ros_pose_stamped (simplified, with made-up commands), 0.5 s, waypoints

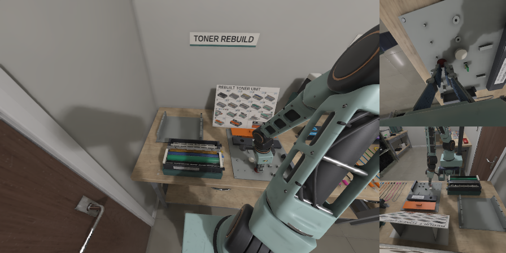R 360 -206 920, 0 -29 -96, 100 0 0, 11. Base. Camera 1 142 1559, 71 6 -70, 8 -100 0
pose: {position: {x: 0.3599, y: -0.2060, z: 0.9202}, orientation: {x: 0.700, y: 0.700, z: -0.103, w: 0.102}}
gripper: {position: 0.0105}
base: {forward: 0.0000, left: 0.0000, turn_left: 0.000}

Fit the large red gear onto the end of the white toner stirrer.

pose: {position: {x: 0.3667, y: -0.1956, z: 0.9562}, orientation: {x: 0.705, y: 0.705, z: -0.057, w: 0.055}}
gripper: {position: 0.0080}
base: {forward: -0.0001, left: 0.0000, turn_left: 0.000}
